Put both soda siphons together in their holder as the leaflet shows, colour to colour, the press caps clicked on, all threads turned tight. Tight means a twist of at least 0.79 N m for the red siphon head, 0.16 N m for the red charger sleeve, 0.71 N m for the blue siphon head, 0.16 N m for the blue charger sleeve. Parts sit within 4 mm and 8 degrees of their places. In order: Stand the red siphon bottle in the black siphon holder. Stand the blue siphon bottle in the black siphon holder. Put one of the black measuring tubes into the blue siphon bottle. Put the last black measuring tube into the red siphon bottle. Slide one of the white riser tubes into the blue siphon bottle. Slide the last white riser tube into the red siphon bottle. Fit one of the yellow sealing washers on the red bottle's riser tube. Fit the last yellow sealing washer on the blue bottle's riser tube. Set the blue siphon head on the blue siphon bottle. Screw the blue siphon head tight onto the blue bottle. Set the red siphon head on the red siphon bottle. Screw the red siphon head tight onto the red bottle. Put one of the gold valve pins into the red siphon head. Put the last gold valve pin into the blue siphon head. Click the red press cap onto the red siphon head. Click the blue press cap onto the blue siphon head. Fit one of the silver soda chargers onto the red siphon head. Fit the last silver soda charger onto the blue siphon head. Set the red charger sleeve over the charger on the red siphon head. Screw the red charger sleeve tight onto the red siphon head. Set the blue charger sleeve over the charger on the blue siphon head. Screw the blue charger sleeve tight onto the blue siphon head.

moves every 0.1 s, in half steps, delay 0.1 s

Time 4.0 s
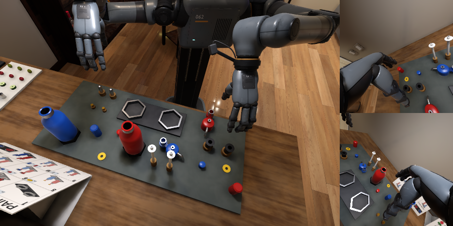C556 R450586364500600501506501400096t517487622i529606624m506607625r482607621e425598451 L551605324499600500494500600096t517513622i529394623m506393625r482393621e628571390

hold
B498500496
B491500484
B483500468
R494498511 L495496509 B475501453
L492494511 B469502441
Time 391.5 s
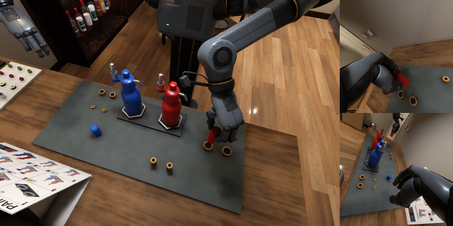C556 R388598384501600500568500427030t517524624i526570624m506570625r487540567e404552480 L539608311499600500450500587024t517474624i525434624m506433625r486457556e600540385

L447420560503486499500e465462515
L447420560501486498500
L444422561500488500500
L442426564502488501500
L440440568503486499500
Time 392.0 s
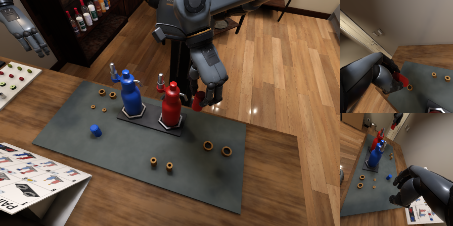C556 R388598384501600501568500427030t517524624i526570624m506570625r487540567e404552480 L524587327499600499440500580024t517474624i525434624m506433625r486457556e591530389

L436458572503486499500e441470516
L437480570500488500500e442474514
L439500565500490500500e447484510
L449514556t501484496i499508498m500509497e453492506
L458522548502496501500t501482495m500510496
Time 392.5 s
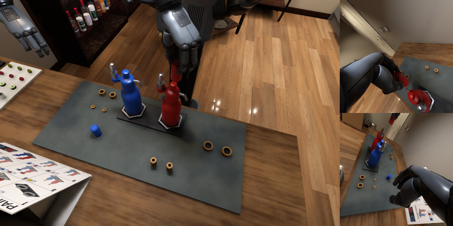C556 R388598384501600500568500427030t517524624i526570624m506570625r487540567e404552480 L507578346499600499431500572024t517474624i525434624m506433625r486457556e577523393

L467522539t501483496m500509497
L473518533t501486497i500507498m500507497
L479514525
L483510518
L490506510
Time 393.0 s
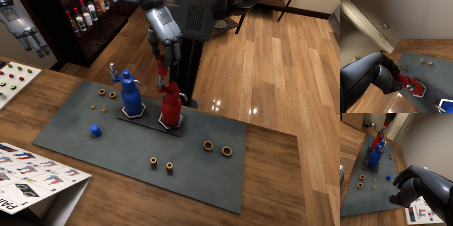C556 R388598384501600500568500427030t517524624i526570624m506570625r487540567e404552480 L498583356499600500430500571025t517475624i525434624m506433625r486457556e569523393

L498502504
hold
hold
hold
hold
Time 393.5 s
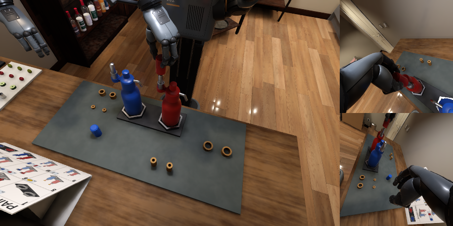C556 R388598384501600500568500427030t517524624i526570624m506570625r487540567e404552480 L497584357499600500430499571025t517475624i525434624m506433625r486457556e568523393

hold
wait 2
L498510499499500497500
L496520498
L498530499500500500500
L503534499502500505500
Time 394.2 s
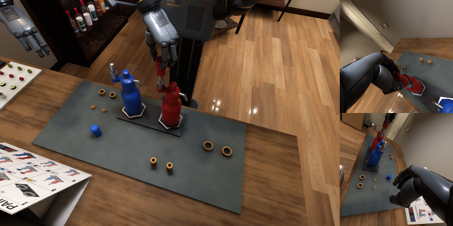C556 R388598384501600500568500427030t517524624i526570624m506570625r487540567e404552480 L497587357500600500430500571025t517475624i525434624m506433625r486457556e567524392

L507534499501500510500
L512528500500500512500
L512522500500500512500
L510516499500500512500
L507512499501500510500e521498500
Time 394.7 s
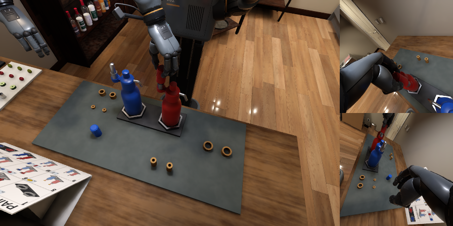C556 R388598384501600500568500427030t517524624i526570624m506570625r487540567e404552480 L498594357492600500430494571025t517475624i525434624m506433625r486457556e571526390

L504508500501500507500
L497504501
L492502502
L490500501501500494500
L493500501500500488500
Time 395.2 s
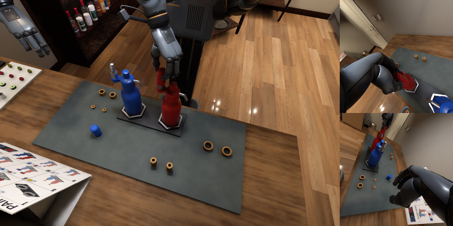C556 R388598384501600500568500427030t517524624i526570624m506570625r487540567e404552480 L498596357487599501430490571025t517475624i525434624m506433624r486457556e574526390

L492502502498500487500
L492502502498500487500
L495504502500500488500
L497504501499500490500
hold
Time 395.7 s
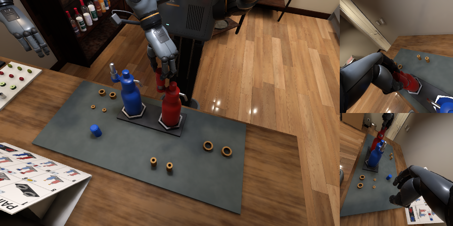C556 R388598384501600500568500427030t517524624i526570624m506570625r487540567e404552480 L497597357498600500430499571025t517475624i525434624m506433624r486457556e566526390

hold
hold
L500500500500520500500t502483496i499508498m500508498
L500500500500540500500t502481495i499509498m500509498
L502500501500562500500t502480494m500510497
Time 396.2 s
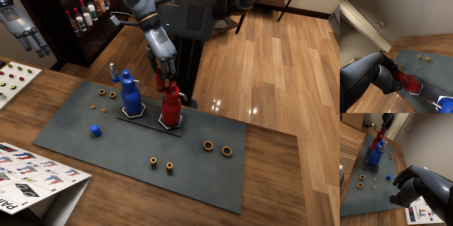C556 R388598384501600500568500427030t517524624i526570624m506570625r487540567e404552480 L496597357501600499437501578024t517475624i525434624m506433625r486457556e569527390

L502500501500580500500e574502497
L502500501502592501500t502479494i499510497
L499500502502600501500t502477493i499512496m500512495
L499500502500602500500t502475492i499513496m500513495e597530498
L502500501499602502500t503473491i499513496
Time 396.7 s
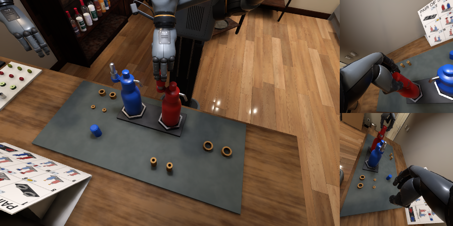C556 R388598384501600500568500427030t517524624i526570624m506570625r487540567e404552480 L496597357501600500513500599024t517474624i525434625m506433625r486457556e591531389

L501500503502602501500m500513495
L502500501502600501500e562534504
L500500500502596501500
L500500500501592503500
L498500499502590501500e512560470
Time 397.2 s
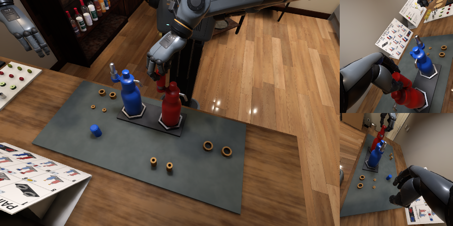C556 R389598384501600500568500427030t517524624i526570624m506570625r487540567e404552480 L497598358501600500583499556024t517474624i525434625m506433625r486457556e605538389

L500500500502590501500e496586452
L501500498502594501500
L501500498503600499500
L499500502503604499500
L499500502503604499500
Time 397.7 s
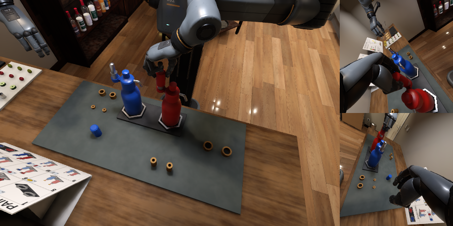C556 R389598384500600500568500427030t517524624i526570624m506570625r487540567e404552480 L498598358501600500592499462024t518474624i525434625m506433625r486457556e598558376

L499500502501598498500e412526470
Re503492499 L499500502501588498500
L499500502501576498500
L501500503501560498500
L501500503501538498500e460494499
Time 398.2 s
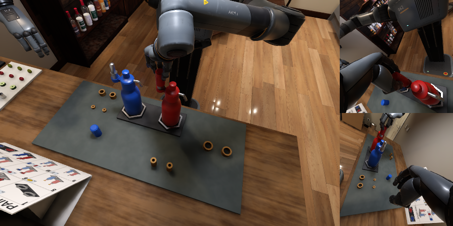C556 R388598384501600500568500426030t517524624i526570624m506570625r487540567e404551480 L497598358500600500541500409024t518474624i525434625m506433625r486457556e581563372

L499500502501516498500
Lt501477493i499512497m500512496
Lt501479494i499511497m500510496
Lt501481495i499510497m500509497
Lt500490498i500505499m500505499
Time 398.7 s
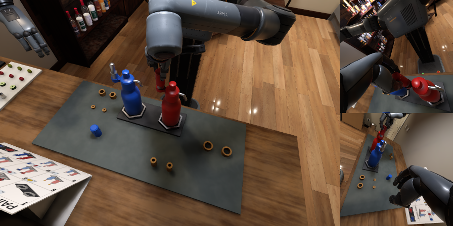C556 R388598384501600500568500427030t517524624i526570624m506570625r487540567e404551480 L498598358500600501525501403025t517475624i525434625m506433625r486457556e576562372

L500500500t500499500i500500499m500501500
Lt500501500i500499500m500499500
Lt500501500i500498500m500498500
Lt500501499i500498500m500498499
Lt500502500i500497500m500497500
Lt500507500i501492500m500492500r500501504
Lt500511500i501490500m500490500r500502506
Lt500507500r500503507
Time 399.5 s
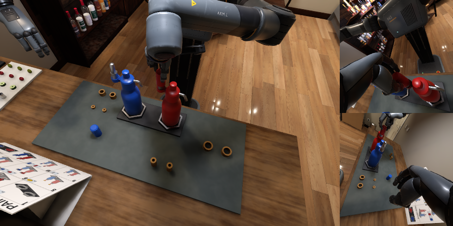C556 R388598384501600500568500427030t517524624i526570624m506570625r487540567e404551480 L497598358500600501525501403042t517483624i526425625m506425625r487458560e576562372

Lr500501506
hold
Lr500500503
L500500500500490500500t499499500
L500500500500470500500
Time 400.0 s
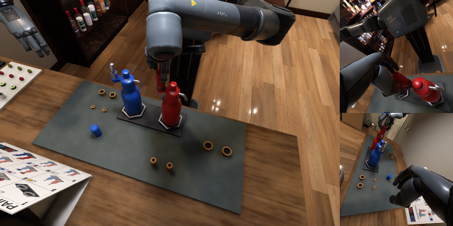C556 R388598384501600500568500427030t517524624i526570624m506570625r487540567e404551480 L497598358500600501526501403049t517486624i526421625m506421625r487460566e576562372

L502500501500444500500e553488506
L504500502500422500500
L502498501500408500500
L501498503500402500500e584468530
L499498502500402500500
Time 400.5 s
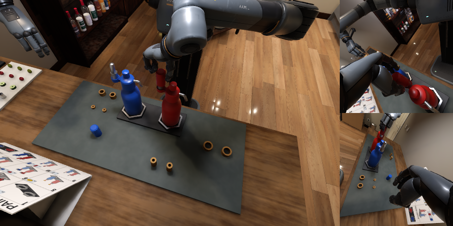C556 R388598384501600500568500427030t517524624i526570624m506570625r487540567e404551480 L497598358502600501579499439048t516485624i526421625m506421625r487460567e591559374

L497498501499402502500
L497500501499404502500
L499500502499406502500
L499500502499408502500e519456531
L499498502499410502500
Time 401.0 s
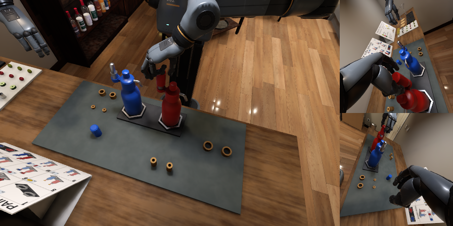C556 R388598384501600500568500427030t517524624i526570624m506570625r487540567e404551480 L497598358502600501597498525048t516485624i526421625m506421625r487460567e606549384

L498498499499410502500
L496500498497406501500
L496500498497402501500e446466495
L498500499498402499500
L498500499498402499500
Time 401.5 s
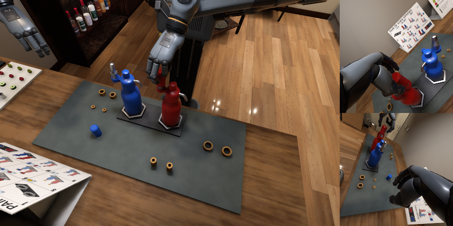C556 R388598384501600501568500427030t517524624i526570624m506570625r487540567e404551480 L497598357500600501542499591048t516485624i526421625m506421625r487460567e600540386

L499498497498400499500e406468497
L501498498499400497500
L501498498499400497500
L501498498499402497500e408486506
L502500501499410497500e415482517
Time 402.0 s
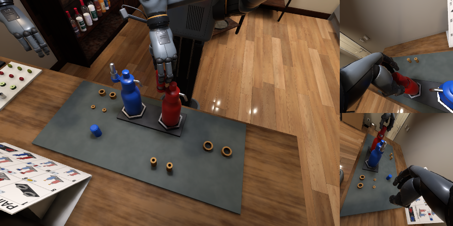C556 R388598384501600500568500426030t517524624i526570624m506570625r487540567e404551480 L497598357499600500453499588048t516485624i526421625m506421625r487460567e577533385

L502500501499422497500e422468535
L502498501499438497500e433464543
L500496500498456499500e449472538
L502498501500478500500
hold
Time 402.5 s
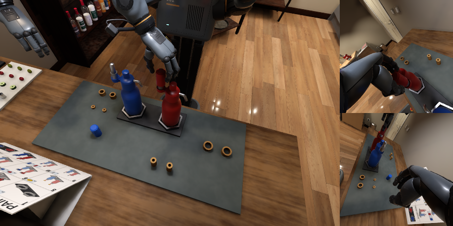C556 R388598384501600500568500427030t517524624i526570624m506570625r487540567e404551480 L497597357501600500412501547048t516485624i526421625m506421625r487460567e558526394

hold
L501500498500500500500
hold
Lt500496500i500503500m500504500
Lt500495500i500505500m500505500
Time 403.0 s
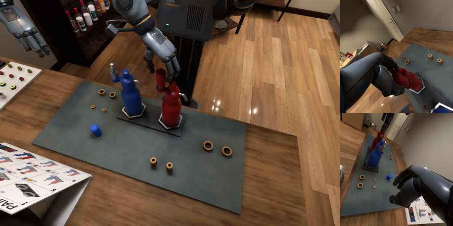C556 R388598384501600500568500427030t517524624i526570624m506570625r487540567e404551480 L497597357500600500411500546048t516485624i526421625m506421625r487460567e558526393

Lt500495500m500505500
Lt500495500i500505500m500505500
Lt500495500i500505500m500505500
Lt500495500i500505500m500505500
Lt500495500i500505500m500505500
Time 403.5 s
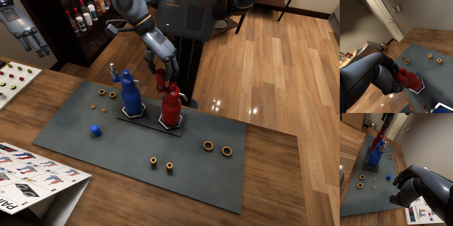C556 R388598384501600500568500427030t517524624i526570624m506570625r487540567e404551480 L497597357500600500412501547032t517478624i526429625m506429625r487460567e558526393

Lt500495500i500505500m500505500
Lt500500499i500505500m500501500
Lt501493498i500503499m500503498
Lt502483495i500506498m500508497r500500497
Lt502475493i499509497m500511496
L499500502500504500500t502481495i499508498m500508497r500500497
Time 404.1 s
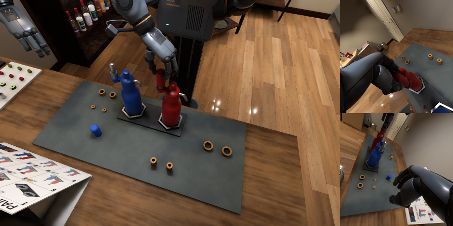C556 R388598384501600500568500427030t517524624i526570624m506570625r487540567e404551480 L497598357500600500412500547025t517475623i525433624m506432624r487460565e558526393

L502500501500520500500m500509497r500500497
L502500501500540500500r500500497
L502500501500562500500r500500497e546486503
L500500500500580500500
L500500500500594500500t501481495i499509498r500500497
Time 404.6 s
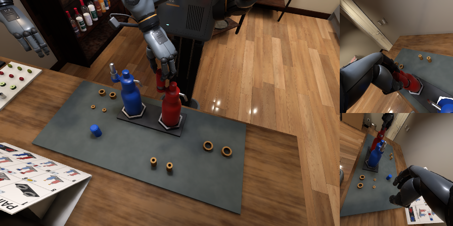C556 R388598384501600500568500427030t517524624i526570624m506570625r487540567e404551480 L497598357501600500434501575025t517474623i525433624m506432624r487460561e563524393

L500500500500600500500t501479494i499510497m500511496e595506493
L502500501502600501500t501476493i499511497m500512496r500499498
L502500501502600501500t502475492i499512497e601524494
L500500500501600503500r500499499
L502500501499600502500m500513495r500499499
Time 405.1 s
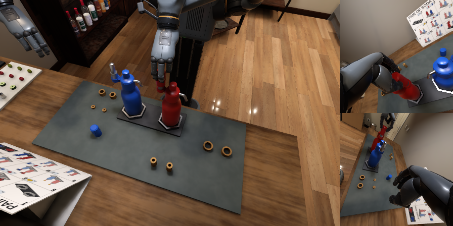C556 R388598384501600500568500427030t517524624i526570624m506570625r487540567e404551480 L496598357501600500521500598024t517473623i525434625m506432625r487459558e588527391

L502500501499600502500e573538499
L501500498502598501500
L501500498502592501500
L498500499502588501500e522554476
L498500499502590501500e511580456
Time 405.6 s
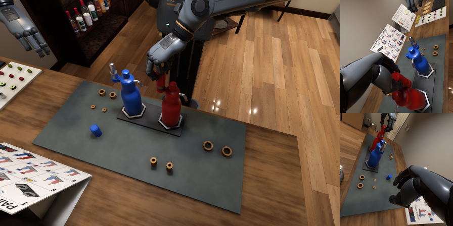C556 R388598384501600500568500427030t517524624i526570624m506570625r487540567e404551480 L497598358501600500590499544024t517474623i525434625m506432624r487458557e605536390

L502500496502594501500e493582451
L502500496502598501500
L500500500503600499500
L499500502503602499500
L497500501503602499500e415536463
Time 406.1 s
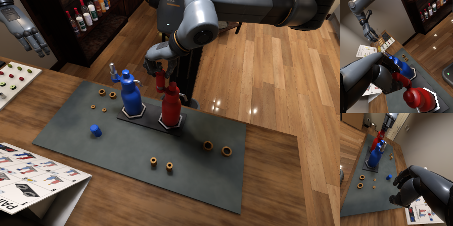C556 R388598384500600500568500427030t517524624i526570624m506570625r487540567e404551480 L498598358501600499585499448024t517474623i525434625m506432624r487458557e597557376

L499500502503596499500
L499500502503588499500
L499500502502574496500e423508490
L499500502502556496500
L499500502501536498500
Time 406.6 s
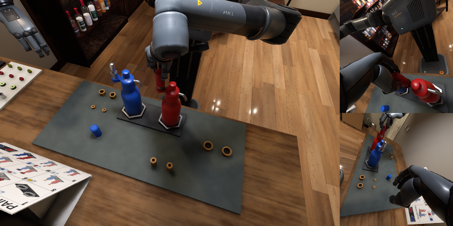C556 R388598384501600500568500427030t517524624i526570624m506570625r487540567e404551480 L498598357500600500531500405024t517473623i525434625m506432624r487458557e580561372

hold
hold
Lt501483495i500507498m500509497r500499499
hold
hold
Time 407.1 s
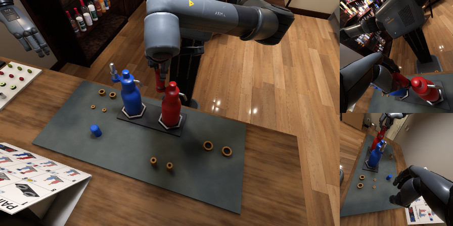C556 R388598384501600500568500427030t517524624i526570624m506570625r487540567e404551480 L498598357501600501521500402024t517474623i525434625m506432625r486458556e575562372

Lt500488497i500505498m500506498
Lt500496499i500502499m500502499
Lt500501500i500499500m500499500
Lt500501500m500499500
Lt500501500i500498500m500498500
Lt500502500i500497500m500497500
Lt500506500i501493500m500494500r500501502
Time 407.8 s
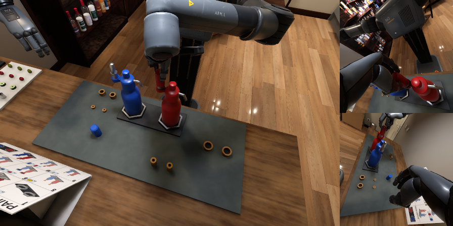C556 R388598384501600500568500427030t517524624i526570624m506570625r487540567e404551480 L498598358501600501521500402029t517477624i525431624m506430625r486457556e575562372

Lt500511500i501490500m500491500r500501505
Lt500510500r500501505
Lt500505500r500501505
Lt500501500r500501505
Lt500498500r500501505
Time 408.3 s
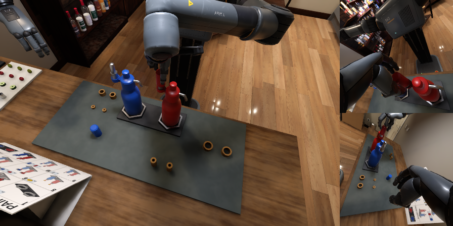C556 R388598384501600500568500427030t517524624i526570624m506570625r487540567e404551480 L498598358501600501521500402050t517487624i526421624m506421625r487459562e575562372

L500500500500496500500
L500500500500478500500t500499500
L502500501500454500500r500500501
L502498501500430500500e569484511
L502498501500412500500
